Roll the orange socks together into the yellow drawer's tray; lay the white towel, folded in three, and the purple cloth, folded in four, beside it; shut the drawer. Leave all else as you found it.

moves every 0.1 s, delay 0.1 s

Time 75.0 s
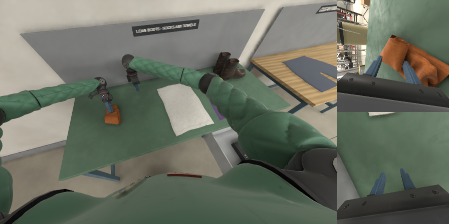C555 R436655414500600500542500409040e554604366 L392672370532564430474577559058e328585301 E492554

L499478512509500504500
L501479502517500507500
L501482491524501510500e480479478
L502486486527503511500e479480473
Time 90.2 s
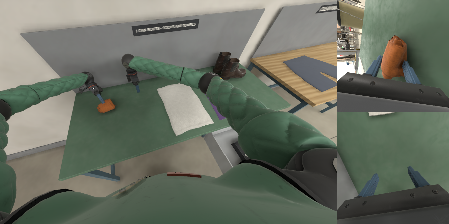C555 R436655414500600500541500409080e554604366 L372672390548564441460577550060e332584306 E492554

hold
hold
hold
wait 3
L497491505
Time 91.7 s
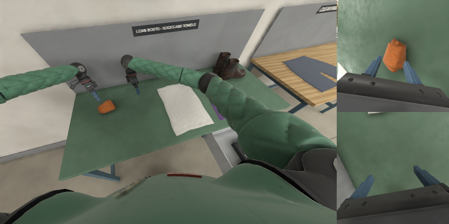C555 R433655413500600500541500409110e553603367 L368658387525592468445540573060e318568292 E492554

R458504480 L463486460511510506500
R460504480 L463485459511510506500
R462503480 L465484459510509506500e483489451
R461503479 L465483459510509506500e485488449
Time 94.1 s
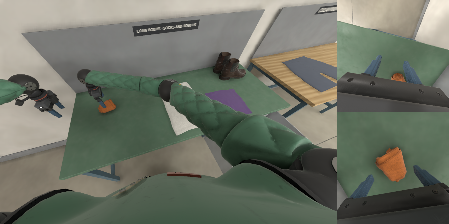C555 R378663388500600500541500409110e501604354 L333645351500600500469500595060e301557232 E492554

R499518499500478501500
R499522499500480500500
R499521499501488500500
R500521499
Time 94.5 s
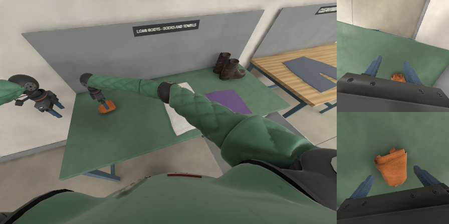C555 R377670388500600500562499421110e500605353 L333645351501600500469500595060e301557232 E492554

R501521499
R502521499500500500500
R501520498
R502512499
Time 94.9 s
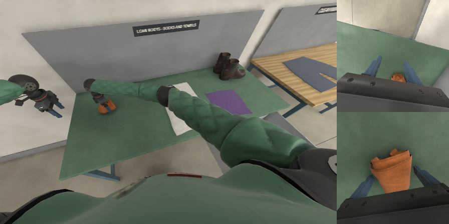C555 R377680388500600500564500423110e498609350 L333645351500600500469500595060e301557232 E492554

R502504499
hold
R501498499
R501498499500500500497
hold
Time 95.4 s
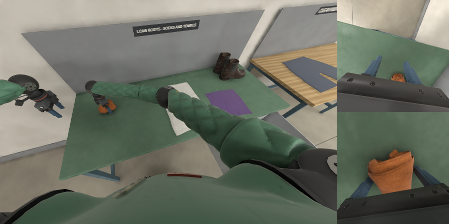C555 R377682388500600500564500423110e498610349 L333645351500600500469500595060e301557232 E492554

hold
R501498499500500500497
hold
R501498499500500500497
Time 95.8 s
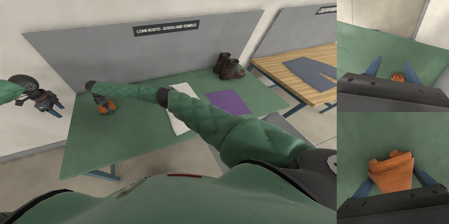C555 R377682388500600500564500423104e497610349 L333645351501600500469500595060e301557232 E492554

hold
R502498499500500501497
hold
R502498499500500500497
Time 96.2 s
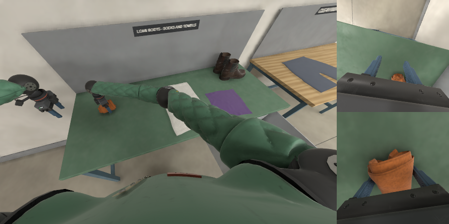C555 R377682388500600500564500423098e498610349 L333645351501600500469500595060e301557232 E492554

hold
R501498498500500500497
R501498499
R501498499500500500497
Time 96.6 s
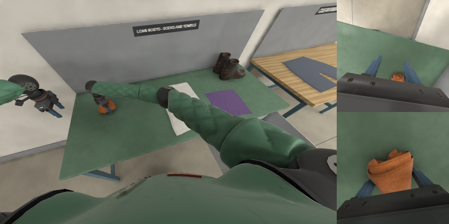C555 R377682388500600500564500423092e498610349 L333645351501600500469500595060e301557232 E492554

hold
R501498499500500500497
hold
R501498499500500500497
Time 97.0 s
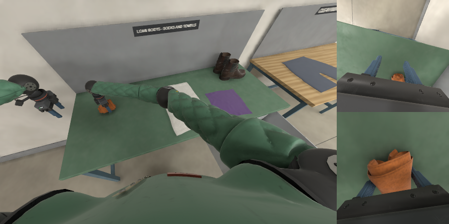C555 R377682388500600500564500423086e497610349 L333645351500600500469500595060e301557232 E492554

hold
R502498499500500500497
hold
R501498499501500501497
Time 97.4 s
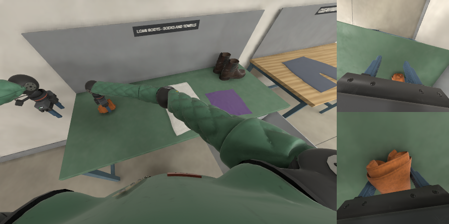C555 R377682388500600499564499423080e497610349 L333645351501600500469500595060e301557232 E492554

hold
R501499499500500500497
hold
R501498499500500500497
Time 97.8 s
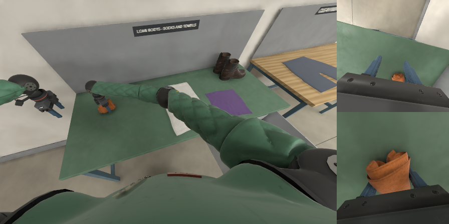C555 R377682388500600500564500423074e498611349 L333645351500600500469500595060e301557232 E492554

hold
R502498499500500500497
hold
R501498499500500500497
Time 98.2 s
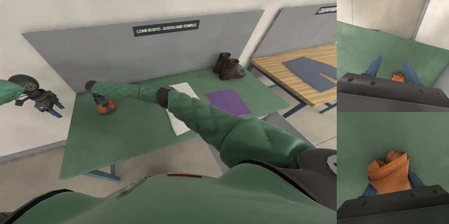C555 R377682388500600500564500423068e498610349 L333645351501600500469500595060e301557232 E492554

hold
R501498499500500500497
hold
R501498499500500500497
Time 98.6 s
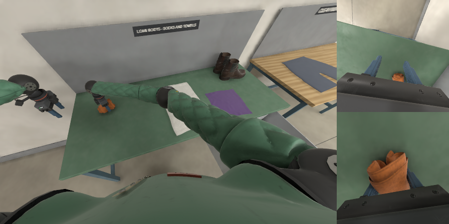C555 R377682388500600500564500423062e497610349 L333645351501600500469500595060e301557232 E492554

hold
R502498499500500501497
R502498499e490496496
R502498499500500500497
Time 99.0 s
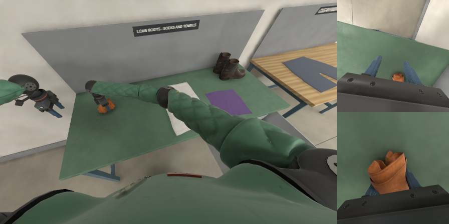C555 R377682388500600500564500423057e498611349 L333645351501600500469500595060e301557232 E492554

R501498499
R501499498500500500497
hold
R501498499500500500497
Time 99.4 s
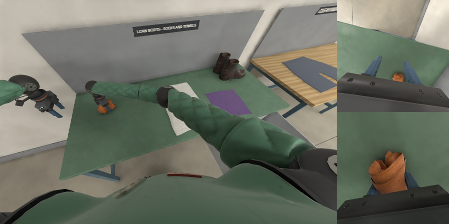C555 R377683388500600500564500423051e497610349 L333645351501600500469500595060e301557232 E492554

hold
R501498499500500500497
hold
R501498499501500500497
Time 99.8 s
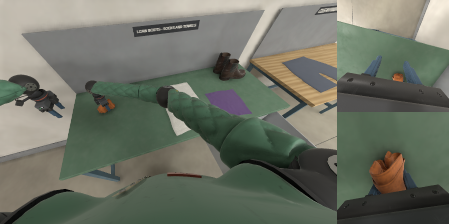C555 R377683388500600499564499423046e497610349 L333645351500600500469500595060e301557232 E492554

hold
R502498499500500501497
hold
R502499499500500500497
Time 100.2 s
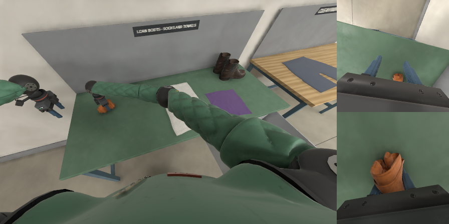C555 R377683388500600500564500423040e498610350 L333645351501600500469500595060e301557232 E492554

hold
R501498499500500500497
R501498499
R501498499500500500497
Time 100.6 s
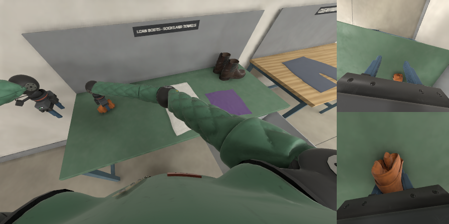C555 R377683388500600500564500423035e498610350 L333645351501600500469500595060e301557232 E492554

hold
R501498499500500500497
hold
R501499499500500500497
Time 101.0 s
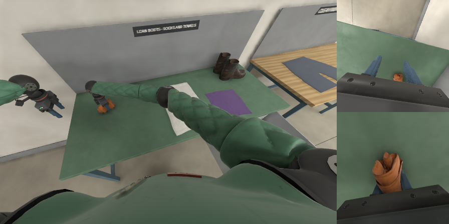C555 R377683388500600500564500423031e497610349 L333645351500600500469500595060e301557232 E492554

hold
R501498499500500500497
R502496499
R502487499
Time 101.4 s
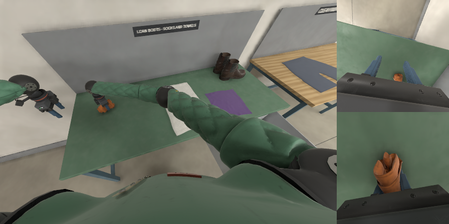C555 R377682388500600500564499423028e497610349 L333645351500600500469500595060e301557232 E492554

R502476499
R503470498500500501497
R507470497
R514470495
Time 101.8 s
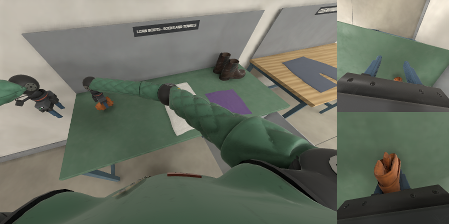C555 R378674387500600500564500423027e500608352 L333645351501600500469500595060e301557232 E492554

R521470493
R526471492e520493513
R526473491
R518481494
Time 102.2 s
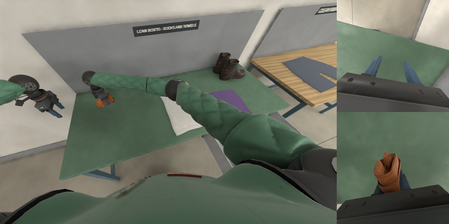C555 R386662385499600500564500423027e509605357 L333645351501600500469500595060e301557232 E492554

hold
R500499498500500499500
R500499498
hold
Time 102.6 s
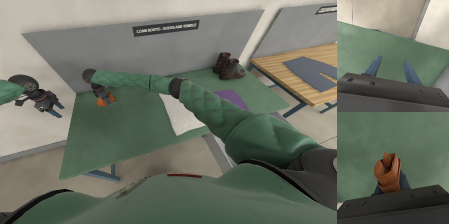C555 R388659384500600500564500423027e514604360 L333645351501600500469500595060e301557232 E492554

hold
hold
hold
hold
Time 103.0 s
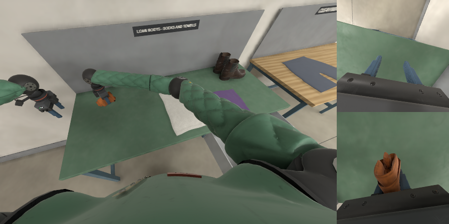C555 R389659384500600500564500423027e514604360 L333645351500600500469500595060e301557232 E492554

hold
R528500492500506500500
R555501486500512500500
R571501484500514501500
R569499482500514501500
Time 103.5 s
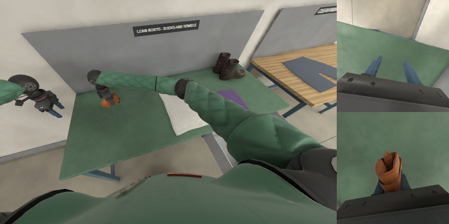C555 R400660381500600500557500418027e526608362 L334645351501600500469500595060e302557232 E492554

R569501482499514500500
R567502482499514499500e557514498
R568502482499514499500
R568501482500514499500
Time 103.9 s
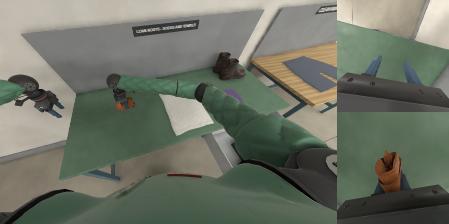C555 R426660374499600500540501408027e552616362 L333645351500600500469500595060e300557232 E492554

R570502482500515499500
R570501482499515500500
R568501482499514500500
R570502482499514500497 L501498499
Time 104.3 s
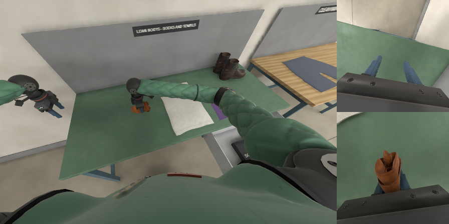C555 R454661366499600500520501402027e580620357 L333645351501600500469500595060e300557232 E492554

R569502482500514499500
R569502482500515499500
R567501482499514500500e561495473
R568501482499514500500
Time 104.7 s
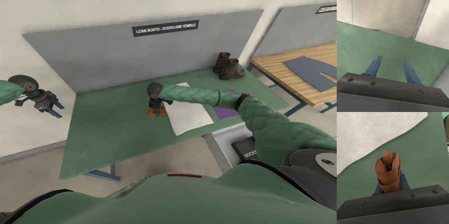C555 R482662359500600501500501400026e607622346 L332645351500600500469500595060e300557232 E492554

R568501482500514500500
R568502482500514499500
R569502482500514499500
R568502483499514500500
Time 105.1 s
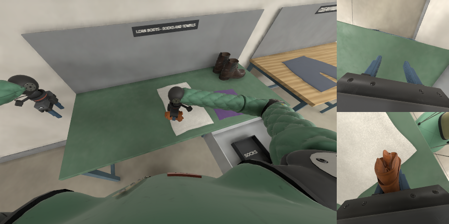C555 R509663352500600500480500402026e634618331 L332645351500600500469500595060e300557232 E492554

R568502483499515500500
R569502482500515500500
R567502482500514500500e552460451
R569501482500514499500e549454450
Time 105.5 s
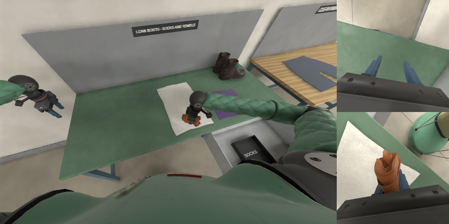C554 R537665345499600500461500408025e659607311 L331645351500600500469500595060e299557233 E492554

R568501482500514499500e545450449
R567502482500514500500e540446448
R568502483500514500497
R569502482500514500500
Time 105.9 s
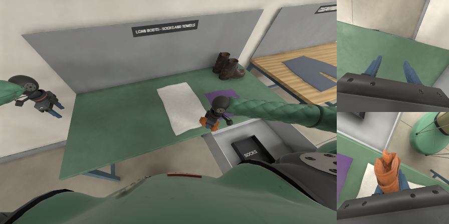C554 R564666337500600500443500418025e678585289 L331645351501600500469500595060e299557233 E492554

R565502483500514500500
R566503483500514500500
R563506484500513500500
R561508485500512500500
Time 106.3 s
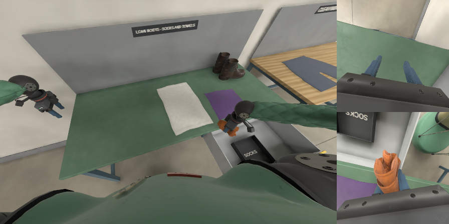C554 R591667331500600500428500431024e687558268 L331645352500600500469500595060e299557234 E492554

R558511487500511500500
R555513487500510500500
R552515488500509500500e499478484
R550517489500508500500e499486487
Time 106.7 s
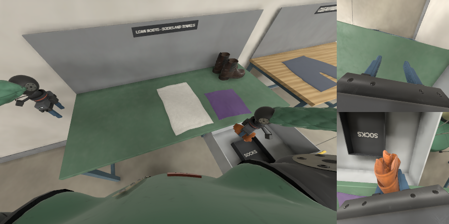C554 R616672325500600500417500444024e688539256 L331645352500600500469500595060e299557234 E492554

R548520490500508500500
R547522490500508500500
R545523491500507500500
R545522491500507499500
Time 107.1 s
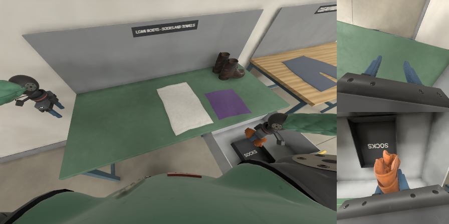C554 R636681321499600500411499454024e688533252 L331645352500600500469500595060e299557234 E492554

R545521491500507499500
R545521491500507500500
R546522490500507500500
R541520491500506499500
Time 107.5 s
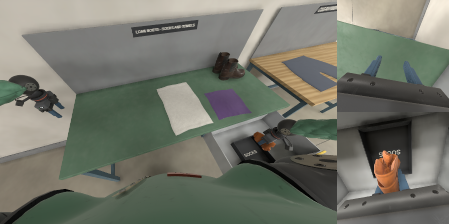C554 R655690317500600500407500462024e688532252 L331645352500600500469500595060e298557234 E492554

R527513494500504499500
hold
hold
hold
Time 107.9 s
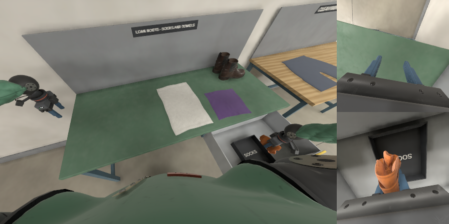C554 R666696315500600500405500468024e687534253 L331645352500600500469500595060e298557234 E492554

hold
hold
R498498499
hold
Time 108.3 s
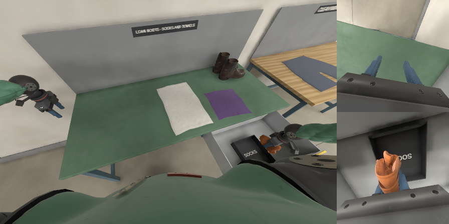C554 R666696315500600500405500468024e688534253 L331645352500600500469500595060e298557234 E492554

hold
hold
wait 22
R500518498501501500500
R500537496501502500500
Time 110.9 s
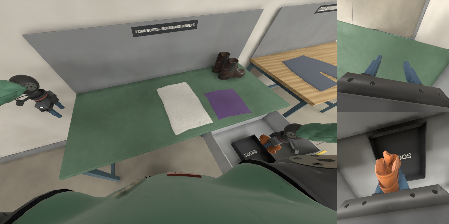C554 R666696315500600500405500468024e688534253 L331645352500600500469500595060e298557234 E492554

R500548496500503500500
R501545496500503500500
R500544496500502500500
R500540497
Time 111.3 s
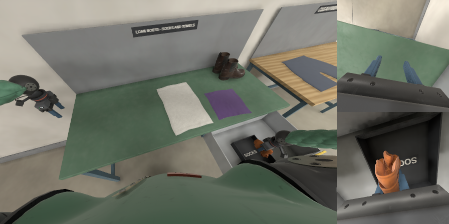C554 R666716313500600500404500471024e688547259 L331645352500600500469500595060e298557234 E492554

R500532498500501500500
R500523498
R500512499
R500503499
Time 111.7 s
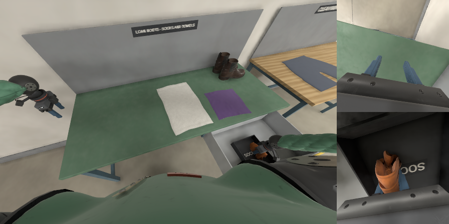C554 R666729313499600500404499472024e688559263 L331645352500600500469500595060e298557234 E492554

R500499499
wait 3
R500499499500500500540 L500499499500500500474
R500499499500500500540
R500499499500500500540
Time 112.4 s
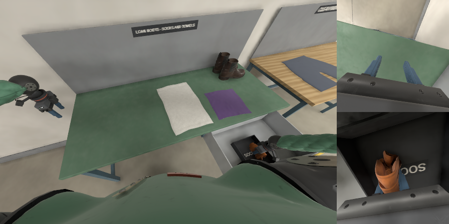C554 R666729313500600500404500472024e688560264 L331645352500600500469500595060e298557234 E492554

R499498500501500500535
hold
R500499499
hold
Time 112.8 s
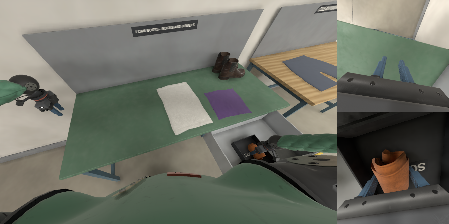C554 R666729313500600500404500472080e688560264 L331645352500600500469500595034e298557234 E492554

hold
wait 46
R500495499
R500480499
R499462500
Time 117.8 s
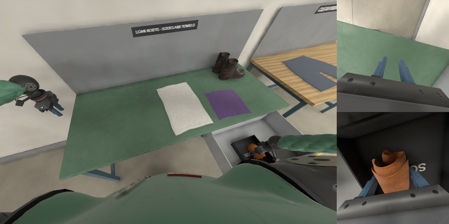C554 R666729313499600500404500472080e688560264 L331645352500600500469500595034e298557234 E492554

R498452501501500500500
R494449502504498500500e501462483
R485447508511493502500e500460478
R476445514518489503500e499458474 L502499499
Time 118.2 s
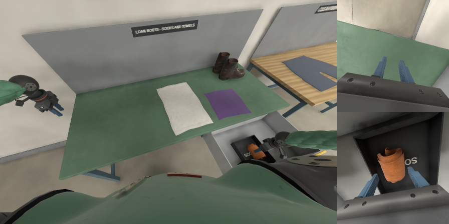C554 R665712313500600503404501471080e688545258 L331645352500600500469500595034e298557234 E492554

R471446516521487503500e498464471 L516501497
R469447516522486503500e497471468 L533503496
R468451516521484503500 L543505496501500500500
R465454516519481501500 L547505496
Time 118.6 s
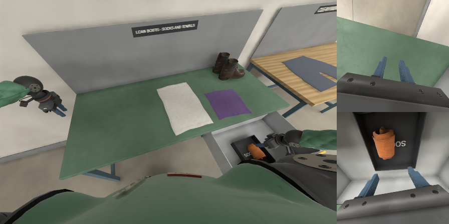C554 R655690320494595529411508456080e688530246 L337646351500600500469500595034e299558236 E492554

R462460516516478496500 L547505495
R459467516514476492500 L547505495500500500500
R457473516511473489500 L547505495e503503525
R456479515508471486500 L546505495e503503525
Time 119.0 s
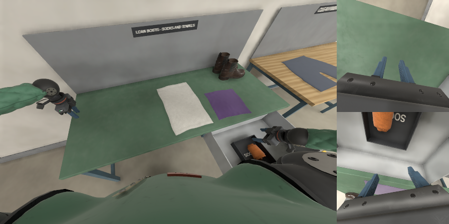C554 R639673328486587548429525434080e686526234 L357648350500600501468499595034e299560243 E492554

R454482515506471484500 L547505496501500500500e504504527
R452485516505471484500 L547505495e506506530
R452487517502473485500 L547504494
R450492518498475487500 L547504494
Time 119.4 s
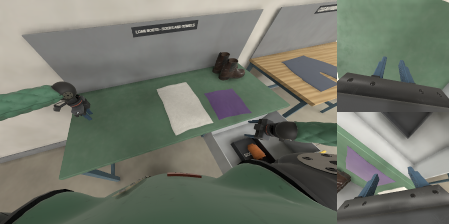C554 R620665334485586549468543416080e687527243 L376651348500600501468499595034e301561252 E492554

R448497519493478488500 L547505494
R448501520490481488500 L547505495
R450504519487484490500 L543504495501500500500e512508536
R453505518486487491500 L540504495e512508534
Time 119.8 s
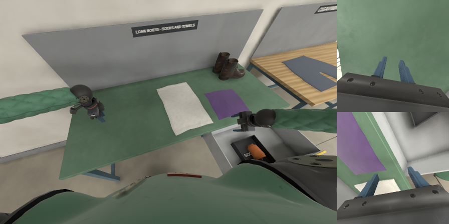C554 R600664343486592537505538408080e688540259 L396653346500600501468499595034e304565265 E492554

R456506517486489492500 L537503495e512508532
R456506517485489491500 L537504495e515509535
R457506517485490491500e472580553 L536503496
R469504513490493494500e475555541 L538504496
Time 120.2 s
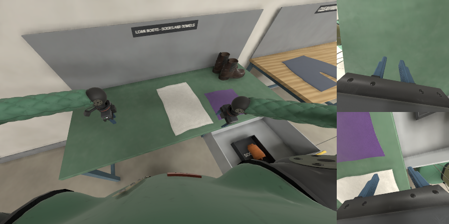C554 R581668350493599515525516404080e684573275 L412655344499600502468498595034e309568278 E492554

R485500506496497497500 L542505495
R498499499 L545504494501500500500
L547504493
R500499498500500500500 L547505494
